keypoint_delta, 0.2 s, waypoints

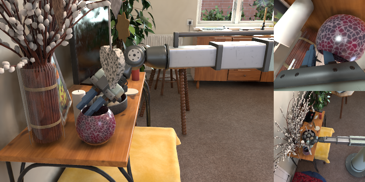R -159 285 638, -68 64 -35, 72 52 -45, 24. Camera 377, 0 34 94, 100 1 0

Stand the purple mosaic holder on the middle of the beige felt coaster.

R499502500517513490483487512
